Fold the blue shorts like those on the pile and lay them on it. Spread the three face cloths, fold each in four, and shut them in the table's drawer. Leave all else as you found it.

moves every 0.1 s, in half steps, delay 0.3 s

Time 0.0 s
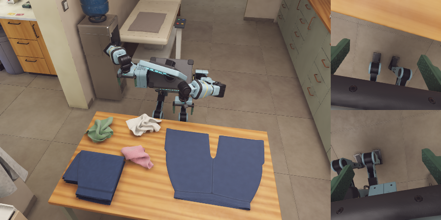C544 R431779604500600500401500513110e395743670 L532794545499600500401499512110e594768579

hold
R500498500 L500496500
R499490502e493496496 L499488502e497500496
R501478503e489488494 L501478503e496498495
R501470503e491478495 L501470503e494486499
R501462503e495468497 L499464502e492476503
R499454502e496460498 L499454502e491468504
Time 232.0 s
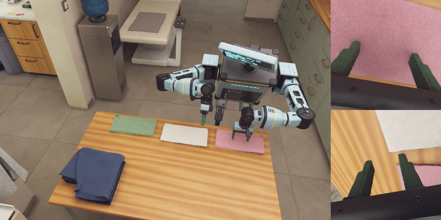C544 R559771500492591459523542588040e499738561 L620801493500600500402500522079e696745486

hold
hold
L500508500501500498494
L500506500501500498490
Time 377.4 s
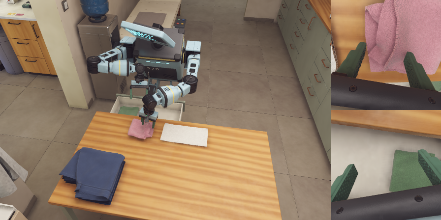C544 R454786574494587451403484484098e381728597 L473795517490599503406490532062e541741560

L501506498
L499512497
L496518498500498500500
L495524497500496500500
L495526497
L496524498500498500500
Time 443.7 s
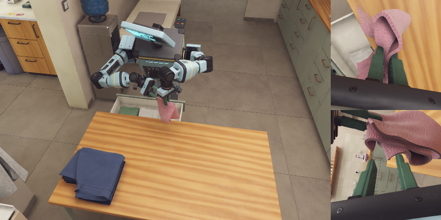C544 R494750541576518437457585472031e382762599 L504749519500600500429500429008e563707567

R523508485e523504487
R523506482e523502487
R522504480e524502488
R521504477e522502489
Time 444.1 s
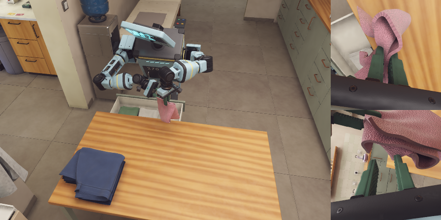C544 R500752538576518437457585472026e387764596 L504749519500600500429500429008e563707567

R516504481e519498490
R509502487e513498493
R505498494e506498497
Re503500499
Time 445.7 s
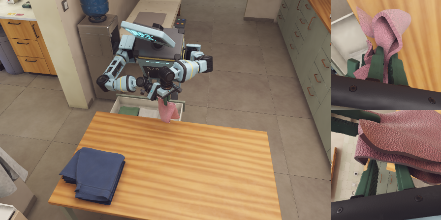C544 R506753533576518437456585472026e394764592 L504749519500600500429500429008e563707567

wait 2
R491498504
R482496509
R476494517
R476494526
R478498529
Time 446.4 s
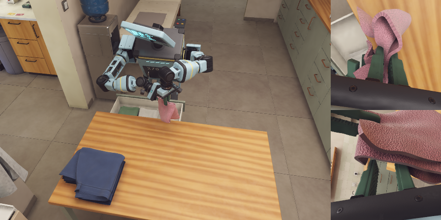C544 R506753533576518437456585472026e393764592 L504749519500600500429500429008e563707567

R484502530
R491504527
R494504520
R499502511
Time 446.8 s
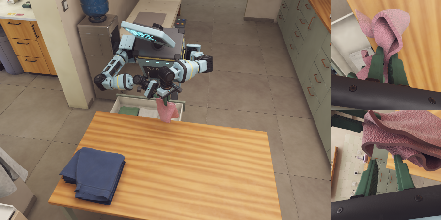C544 R500752538576518437456585472026e388764595 L504749519500600500429500429008e563707567

hold
hold
hold
hold
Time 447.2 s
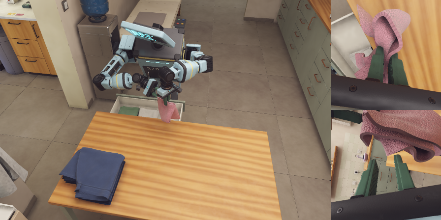C544 R498753542576518437457585472026e386766597 L504749519500600500429500429008e563707567

hold
hold
hold
hold
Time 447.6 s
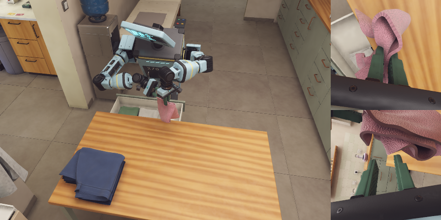C544 R498753542576518437457585472026e386766597 L504749519500600500429500429008e563707567

hold
hold
hold
hold
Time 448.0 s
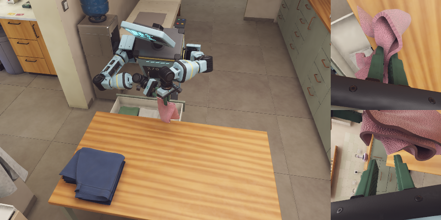C544 R499753542576518437457585472026e386766597 L504749519500600500429500429008e563707567

hold
hold
hold
R499502497 L500500500500496500500
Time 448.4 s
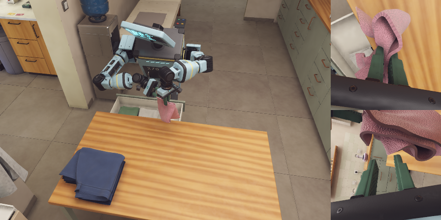C544 R499753542576518437457585472026e386766597 L504749519500600500429500429008e563707567

R499506497 L500500500500492500500
R500508496 L500500500500486500500
R501508494 L500498500500482500500
R502508492 L500498500500482500500
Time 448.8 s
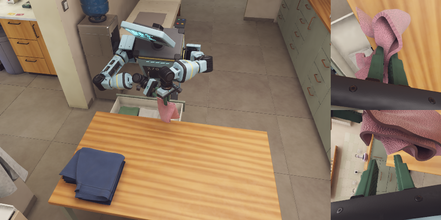C544 R498753542576518437457585472026e386766597 L504749519500600500430500429008e563707567

R503506490 L500500500500482500500
R503504490 L500500500500482500500
R503504490 L500500500500482500500
R503502490 L500500500500482500500
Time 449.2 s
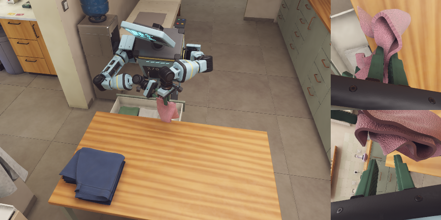C544 R499755541576518437457585472026e386767597 L504749520500600500438500421008e563707567

R503500490e503492495 L500500500500482500500
R504500488e503492495 L500500500500482500500
R505502487e505496496 L500500500500482500500
R506500485e507496495 L500500500500482500500
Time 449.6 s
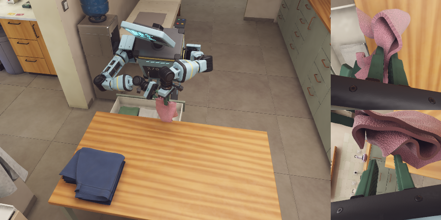C544 R499756539576518437457586472026e387767597 L504749520500600501449501414008e563706567

R504498484e508496493 L500500500500484500500
R506494480e509492491 L498498499500488500500
R505492478e509486491 L500498500500490500500
R504490479e506486492
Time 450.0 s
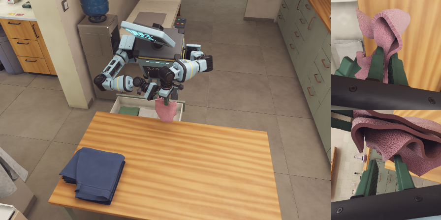C544 R500756536576518437456585472026e388765596 L504749520500600501459501409008e563706567

R502492483e506486492 L500502500499496502500
hold
L500498500
hold
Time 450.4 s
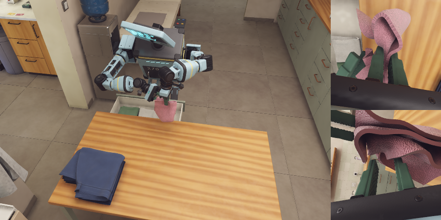C544 R501755532576518437456585472026e390763594 L504749519500600501467501406008e563706567

hold
hold
hold
hold
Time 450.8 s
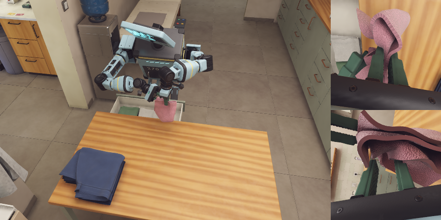C544 R501754530576518437456585472026e390762593 L504749520499600500467500406008e563706567

hold
hold
hold
R500500496500500500497
R502500492500500500506
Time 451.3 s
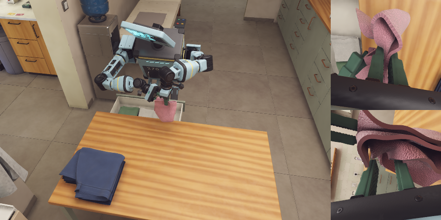C544 R501754530576518437456585472026e390762593 L504749520499600500467500406008e563706567

R506500489
R506500485500500500497
R503498486
R503498490
R503500495
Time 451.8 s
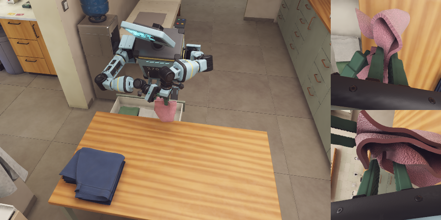C544 R502754529576518437456585472022e391761593 L504749520499600500467500406008e563706567

hold
hold
R500500500500500500503
R500500500500500500494
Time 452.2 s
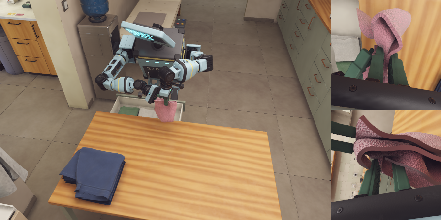C544 R503754526576518437456585472019e392761592 L504749520499600500467500406008e563706567

hold
hold
hold
R500500500500500500493
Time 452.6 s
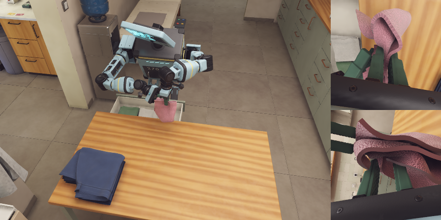C544 R503754526576518437456585472017e392761592 L504749520499600500467500406008e563706567

R500500500500500500493
R500500500500500500495
hold
hold
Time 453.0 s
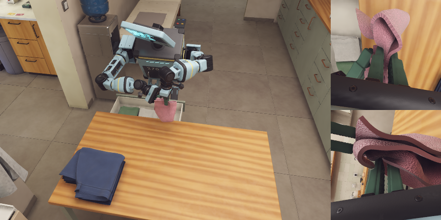C544 R503754526576518437456585472003e392761592 L504749520499600500467500406008e563706567

hold
hold
hold
hold
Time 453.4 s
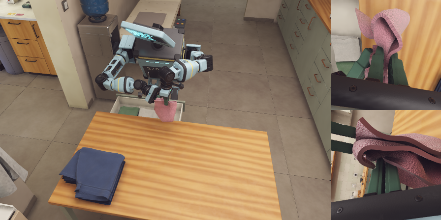C544 R503754526576518437456585472002e392761592 L504749520499600500467500406008e563706567

hold
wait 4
L500500500500498500508
hold
hold
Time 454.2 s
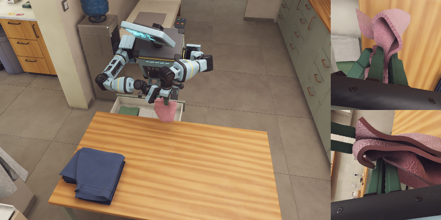C544 R503754526576518437457585472002e392761592 L504749520499600500467500406008e563706567

L500500500500500500508
hold
L500500500500500500508
hold
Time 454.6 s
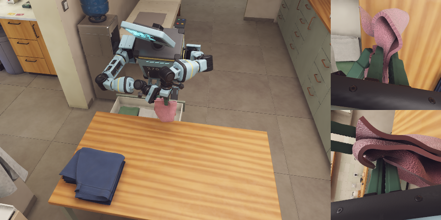C544 R503754526576518437457585472002e392761592 L504749519499600500468500405010e563706567

hold
hold
hold
hold
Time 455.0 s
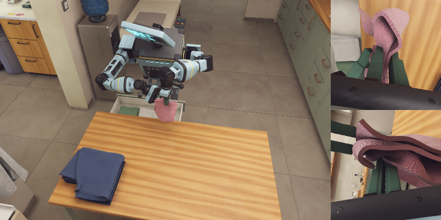C544 R503754526576518437457585472002e392761592 L504749519499600500468500405011e563706567

hold
hold
hold
hold
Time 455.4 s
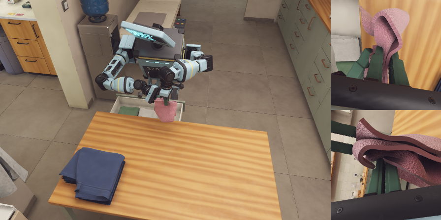C544 R503754526576518437457585472002e392761592 L504749519499600500468500405011e563706567

L500494500
L500488500
L500482500
L499480502
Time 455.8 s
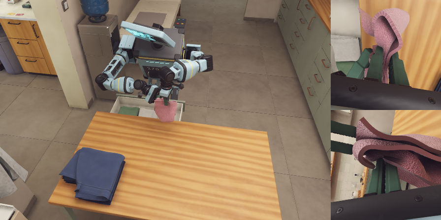C544 R503754526576518437457585472002e392761592 L504749519499600500468500405011e563706567

L499478502
L500478500e490484506
L500478500
L500476500
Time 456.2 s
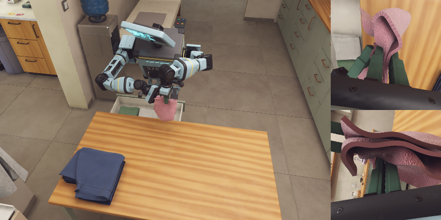C544 R503754526576518437457585472002e392761592 L504745520499600500468500405011e562704568

L500476500
L500478500
L500476500
L500476500
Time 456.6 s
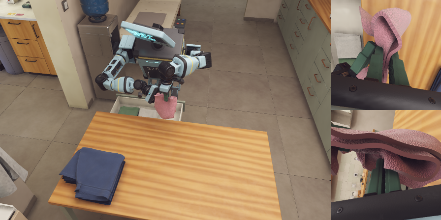C544 R503754526576517437457585471002e392761592 L504740519499600500468500405011e561702569

L499480502
L500488500
L500494500
hold
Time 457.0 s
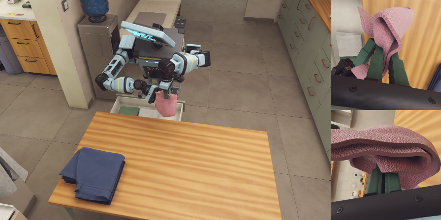C544 R503754526576517437457585471002e392761592 L504736519500600500468500405010e559700570

L500498500
hold
hold
hold
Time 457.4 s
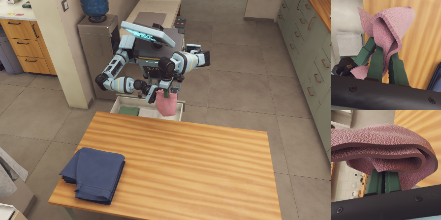C544 R503754526576517437457585471002e392761592 L504734520500600500468500405010e558699570

hold
hold
hold
hold
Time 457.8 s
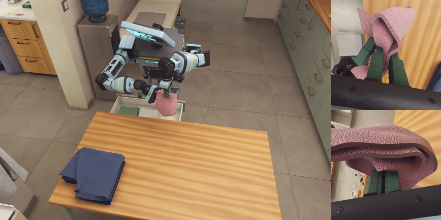C544 R503754526576517437457585471002e392761592 L504734519500600500468500405010e558699570

hold
hold
hold
hold
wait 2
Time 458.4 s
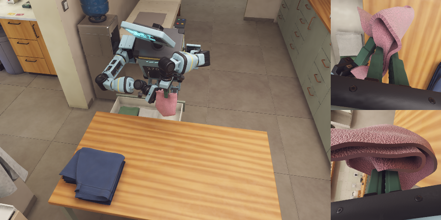C544 R503754526576517437457585471002e392761592 L504734519500600500468500405010e558699570

hold
L500496500
L500492500
L500488500
L500486500
L499484502
L499484502
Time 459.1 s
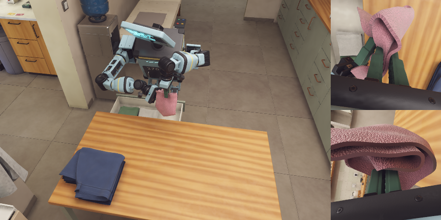C544 R503754526576517437457585471002e392761592 L504734519500600500468500405010e558699570

L500484500
L500486500
L500486500
L500486500
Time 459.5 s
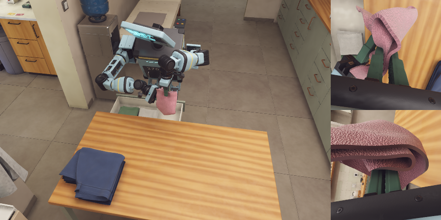C544 R503754526576517437457585471002e392761592 L504731520500600500468500405010e557698571

L500490500
L500492500
hold
L500500500500502500500
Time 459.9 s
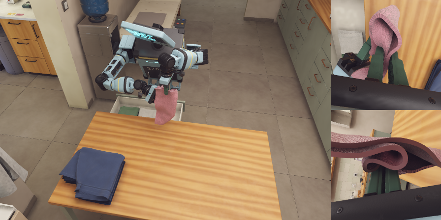C544 R503754526576518437456585472002e392761592 L504727519500600500468500405009e555697571

hold
L500500500
hold
hold
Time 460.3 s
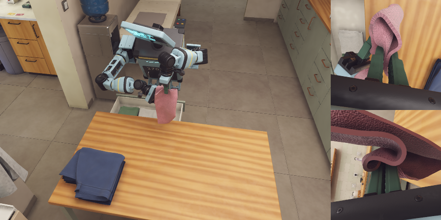C544 R503754526576518437456585472002e392761592 L504726519500600500467500406009e554697571

hold
hold
hold
hold
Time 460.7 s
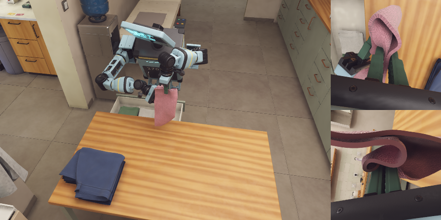C544 R503754526576518437457585472002e392761592 L504726519500600500467500406009e555697571

hold
hold
hold
hold
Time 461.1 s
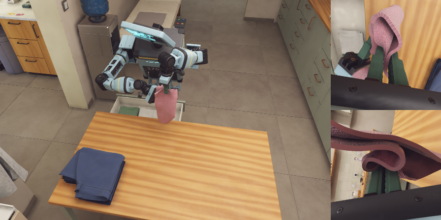C544 R503754526576518437457585472002e392761592 L504726519500600500467500406009e554697571

hold
hold
hold
hold
